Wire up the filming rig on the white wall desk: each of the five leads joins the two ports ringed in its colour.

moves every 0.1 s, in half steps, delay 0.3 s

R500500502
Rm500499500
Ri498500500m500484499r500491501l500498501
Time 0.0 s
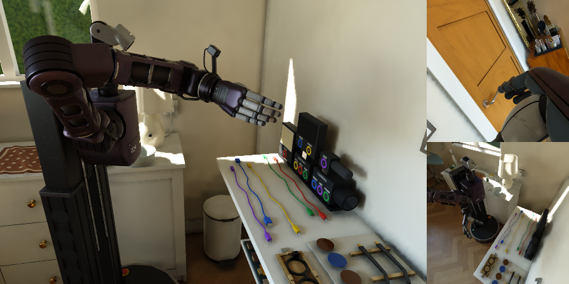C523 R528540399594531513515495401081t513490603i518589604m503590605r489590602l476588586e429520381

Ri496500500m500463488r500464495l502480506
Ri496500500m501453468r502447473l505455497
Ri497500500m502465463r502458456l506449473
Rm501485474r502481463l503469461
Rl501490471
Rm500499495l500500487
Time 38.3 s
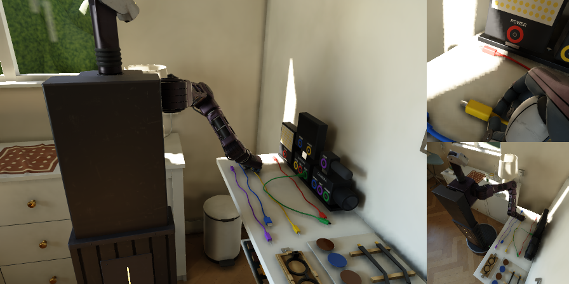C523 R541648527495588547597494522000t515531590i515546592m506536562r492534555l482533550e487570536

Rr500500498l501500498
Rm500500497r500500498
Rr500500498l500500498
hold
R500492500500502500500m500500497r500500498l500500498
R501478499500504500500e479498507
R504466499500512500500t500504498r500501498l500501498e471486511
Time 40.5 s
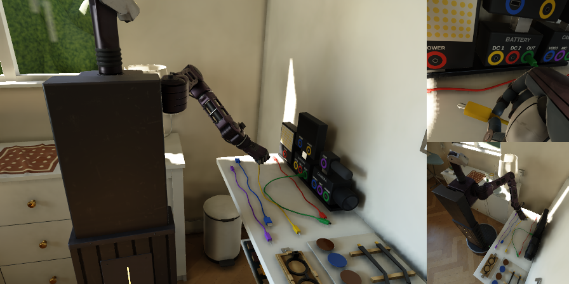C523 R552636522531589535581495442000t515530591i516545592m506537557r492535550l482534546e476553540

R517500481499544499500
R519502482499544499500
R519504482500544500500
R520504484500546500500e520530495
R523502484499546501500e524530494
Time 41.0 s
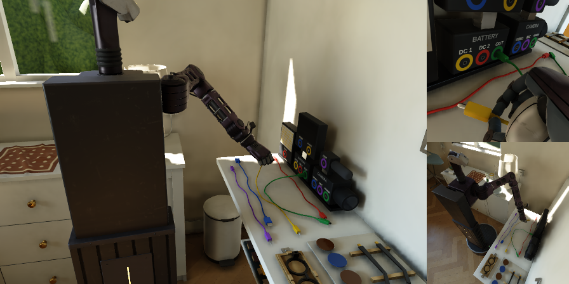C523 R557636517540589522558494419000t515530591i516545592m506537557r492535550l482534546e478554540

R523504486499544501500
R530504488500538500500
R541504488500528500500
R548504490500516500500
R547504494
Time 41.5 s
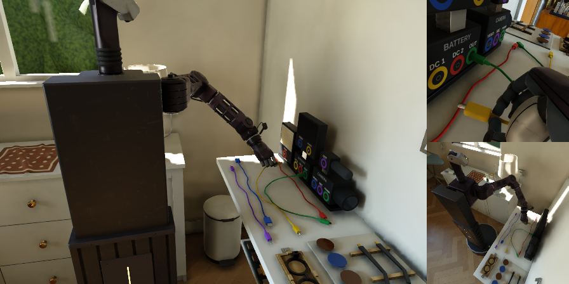C523 R562637513545589506525494403000t515530591i516545592m506537557r492535550l482534546e482560539

R534502498
hold
hold
hold
R501496501
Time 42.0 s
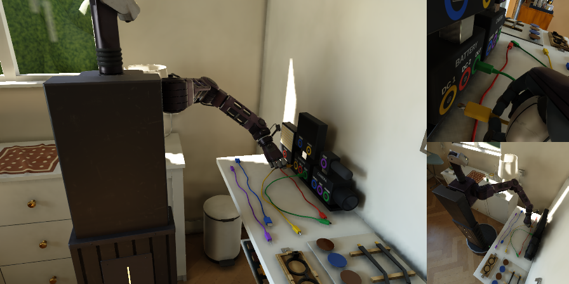C523 R572639512545589500512494401000t515530591i516545592m506537557r492535550l482534546e492565536

R504494502
R507494502
R506496500
R506498500
R507498499
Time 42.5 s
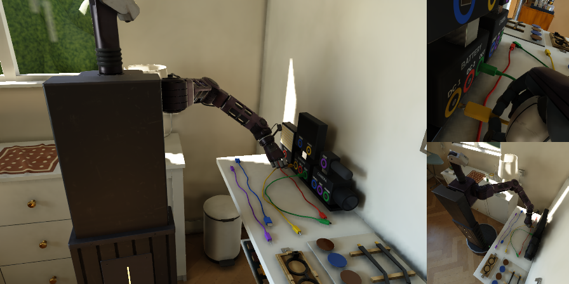C523 R573638512546589500512494401000t515530591i516545592m506537557r492535550l482534546e493565535

R508498500
R508498500
hold
R507500502t501504498i500496498
Ri500495498m500500499
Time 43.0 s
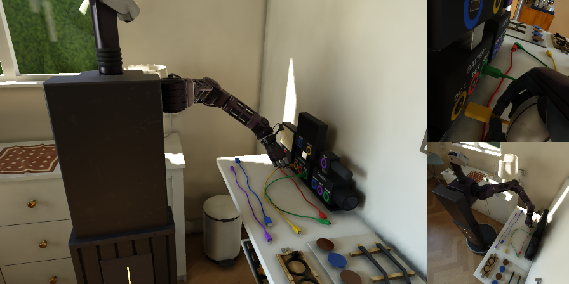C523 R575638512545589500512494401000t514530591i516545592m506537557r492535550l482534546e494565535

Rt502505498r500501499l500500499
Ri501494497m500500498r500501498l500500498
R507500502503500500500t502505497m500500498
R507500504508500500500r500501498l500501498
R508500506513500502500m500501498
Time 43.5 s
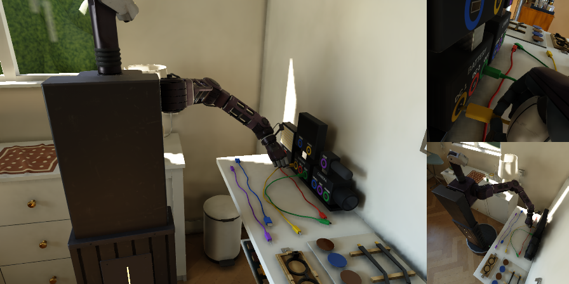C523 R575638512545589500512494401000t513531591i516545592m506537556r492535550l482534546e495565535

R510500507513500502500
R511500503503498500500
R511500500489498497500
R511500500479498495500
R511500500479500495500
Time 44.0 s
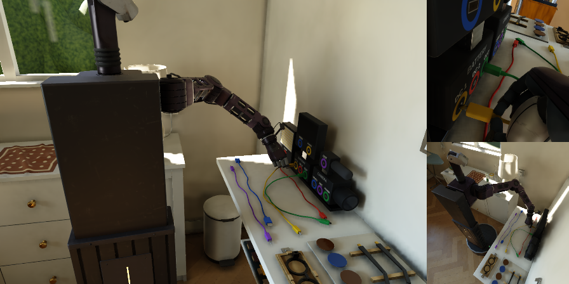C523 R575638512545589505511499401000t513531590i516546592m506538553r492536547l481535543e496563534

R508500503
R500500500504500502500
R497498503513498502500
hold
hold
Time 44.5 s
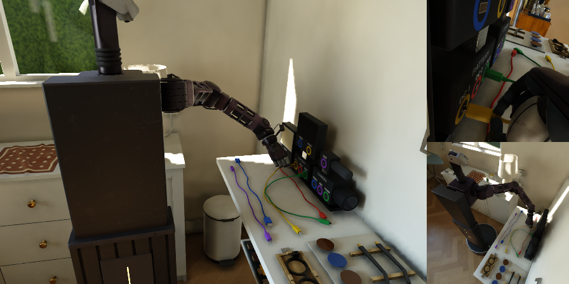C523 R576638512547588495511488401000t513531590i516545592m506538553r492536547l481535543e495568534

hold
R503500500
R507500502
R510500502
R514500503
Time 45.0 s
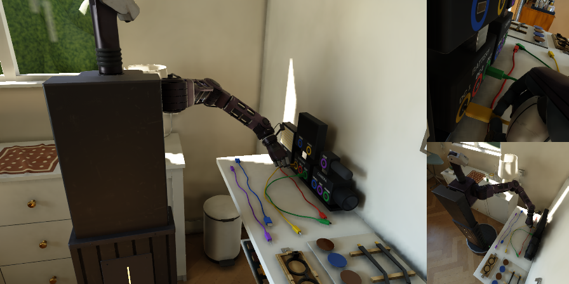C523 R576638512546589500512493401000t514530590i516545592m506538553r492536547l481535543e495566534

R517502503
R517500503
R517498503
R521498505
R525498503
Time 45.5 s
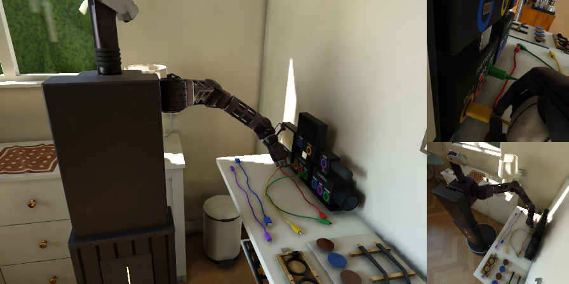C523 R577638513546589500512493401000t514531590i516545592m506538553r492536547l481535543e496566534

R530498505
hold
R527498505501498499500
R518500502
R507500499
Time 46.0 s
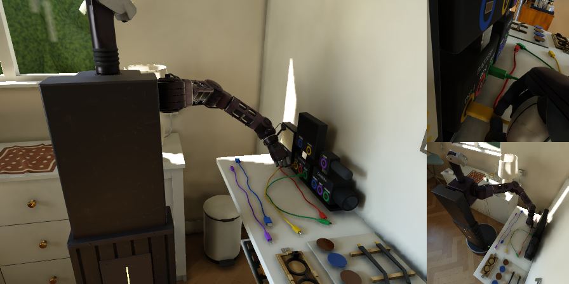C523 R577638513545589499511493401000t514531590i516546592m506538553r492536547l481535543e498567533

R500500497
R496498496
hold
R497498497
hold
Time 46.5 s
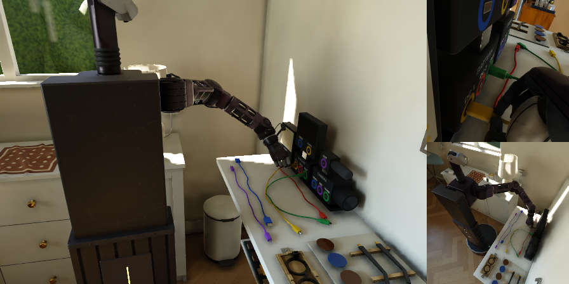C523 R577638513546589500512494401000t514531590i516546592m506538553r492536547l481535543e496566534

Rt501505498i501495497
Rt501503499i501496498m500500501l501499501
Ri501497498m500499502r500499502l501499502
Rt500503499m500499503
R496498498r500499502
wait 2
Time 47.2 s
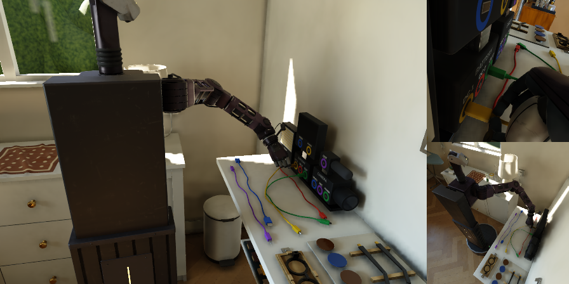C523 R577638513546589500512494401000t515530590i516545592m506537554r492536548l482534544e496566534

hold
R496498498t500502499i500498499m500500502r500500501l500500501
R493494498t500500499i500501499m499500503r500500502l500499503
R486482497t500497500i499505500m499500505r499500503l500499503
R473466495t500496500i499507500m500500505r499500503l500500503
R452452493500494500500m500500503r500500502l500500501
R431446494500486500500r500500502l500500501
R407450498499476499500
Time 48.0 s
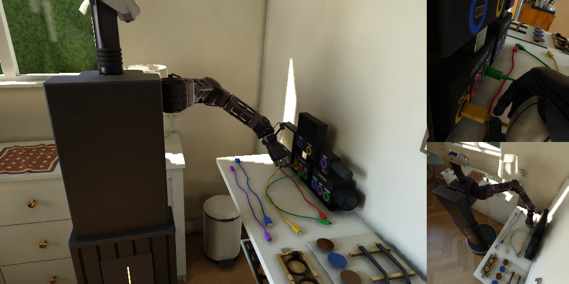C523 R575635512546589500512494401002t515528590i515549592m505537561r491535553l482533548e493563535

R392458503499468499500l500500501
R382468510499464499500r500499501
R381476514499462499500
R382482518499462499500
R388486521500464500500
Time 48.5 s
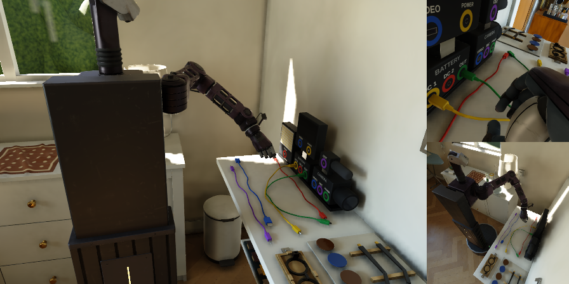C523 R557626513546589508528494404005t515527590i515552592m505537562r491535555l482533549e478551540

R399488522500468500500l501499500
R415490521500474500500
R433494517500478500500
R452496513500484500500
R472498508500490500500
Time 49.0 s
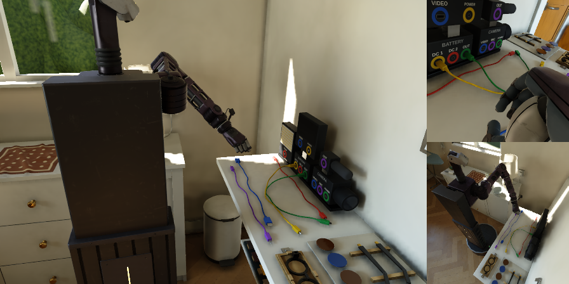C523 R529622518542588521556493417005t515526590i515552592m505537562r491534555l482533550e448541537

hold
hold
hold
hold
hold
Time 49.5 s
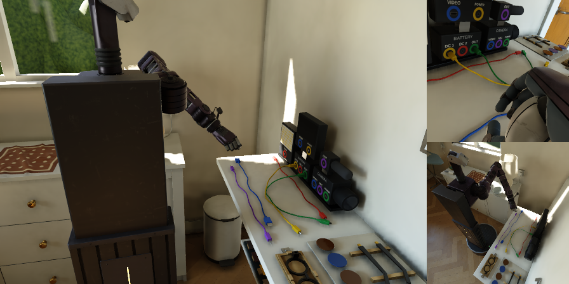C523 R523621521540588524562493422005t515526590i515552592m505537562r491534555l482533550e440541535

R500498497
hold
hold
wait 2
R499492499e500494500
R499482499e500482500
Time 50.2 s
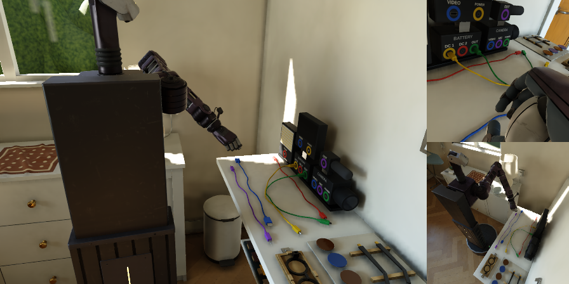C523 R523621520540588524562493422005t515526590i515552592m505537562r491534555l482533550e441541535

R499468499e500468500
R497456497e500456500
R497444497e499446499
R497444497e500448500
R499446499e500448500
R499448499e501450501
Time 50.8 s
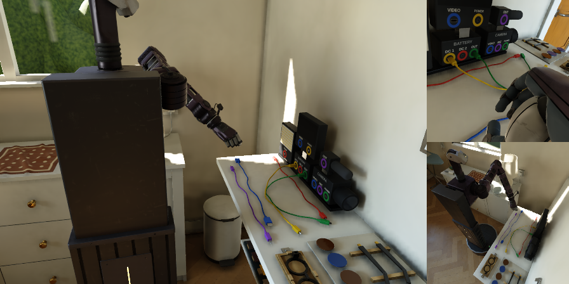C523 R523615520540588524562493422005t515526590i515552592m505537562r491534555l482533550e441533535

R499448499e501450501
R499444499e501446501
R499446499e501448501
R499444499e503446500
R497448497e501450501
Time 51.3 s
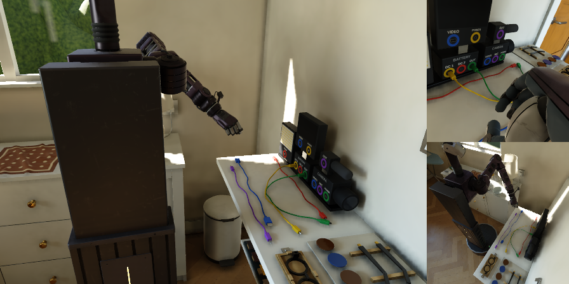C523 R523604520540588524562493422005t515526590i515552592m505537562r491534555l482533550e440523535

R497448497e501448501
R497450497e501452501
R499446499e501448501
R499446499e501448501
R499450499e501452501
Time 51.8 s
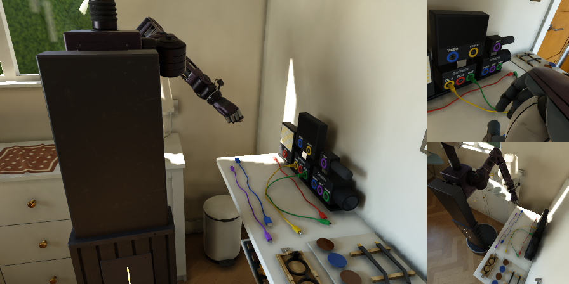C523 R523591520540588524562493422005t515526590i515552592m505537562r491534555l482533550e440511535

R499460499e503460503
R499474499e503474503
hold
R499496499
hold
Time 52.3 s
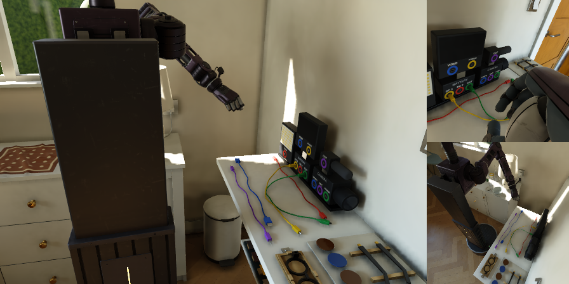C523 R523580520540588524562493422005t515526590i515552592m505537562r491534555l482533550e441499535

hold
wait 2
R502498496500500497500
R507496490500502494500
R515494483499502490500
R522490479500502486500
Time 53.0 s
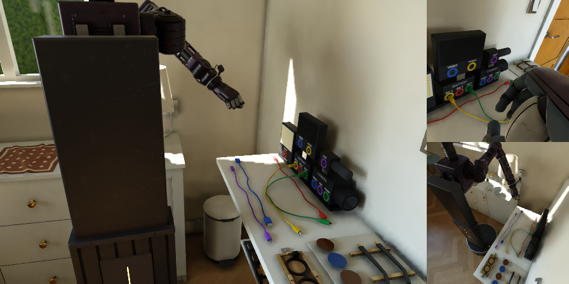C523 R523578520540588524562493422005t515526590i515552592m505537562r491534555l482533550e441498535

R530486474499502482500
R539480468499502476500
R543476464496502470500
R548468463498500466500
R549460464497498462500
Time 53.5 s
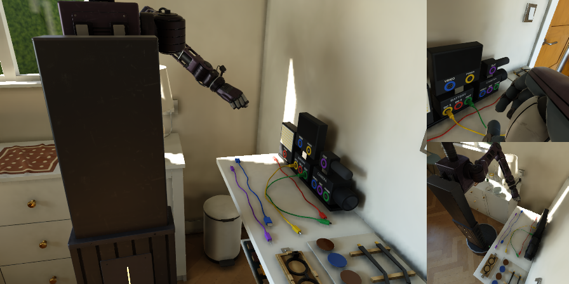C523 R530576516551583523560485421005t515526590i515552592m505537562r491534555l482533550e440505535

R550452463498494458500
R547444469498490455500
R543436476498486452500
R537430484500480450500
R527428496498474452500e487620443
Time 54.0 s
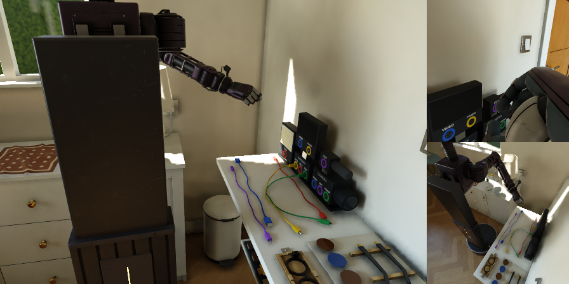C523 R541568509571567523555468423005t515526590i515552592m505537562r491534555l482533550e438520534

R517426506498468452500e490622432
R507432513496462452500e496624421
R503442509491458453500e516620416
R503448503484454452500e533622407
R500452503480448450500e551618397
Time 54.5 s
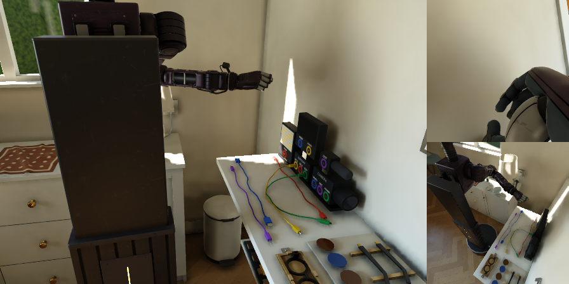C523 R549551508585537537553447434005t515526590i515552592m505537562r491534555l482533550e435545524

R491464511485438459500e561608387
R484486521489428474500e568596377
R474506525487420493500e572582370
R467524532477416508500e583568363
R461546546460416519500e592552362
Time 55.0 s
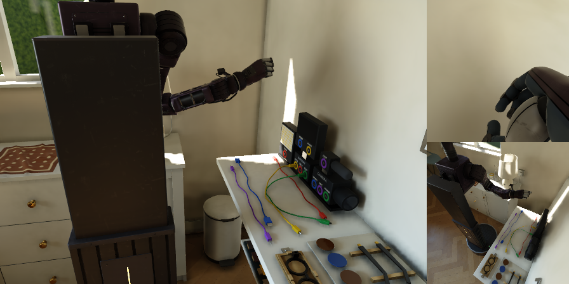C523 R548539512567514573552421467005t515526590i515552592m505537562r491534555l482533550e446575497

R458574554444420528500e601536362
R455604554426428535500e609518365
R451632541407438539500e615500371
R453658523393456536500e612486382
R466662510399480522500e589478407
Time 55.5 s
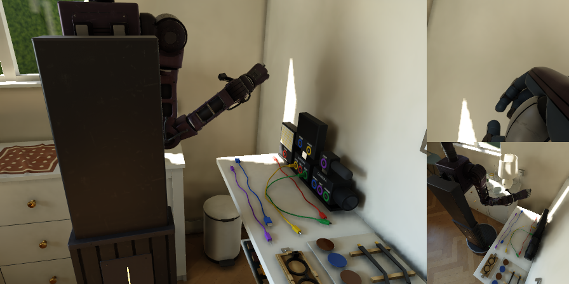C523 R538550522514542590565428524005t515526590i515552592m505537562r491534555l482533550e461586472

R479650507414498502500e557480435
R483630505431506486500e535484456
R482612501444506476500e522488465
R480600491453504471500e518488466
R481586485458502468500e516488468
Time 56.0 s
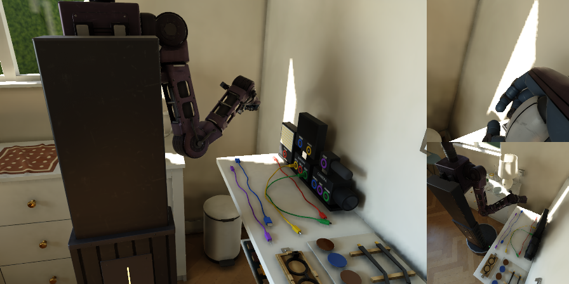C523 R529589525487594533564483575005t515526590i515552592m505537562r491534555l482533550e484583446

R478574480463498467500e513486471
R476564478467494468500e513488473
R476554478472492471500e512488475
R476546481479492473500e512490478
R478536482484490474500e509488480
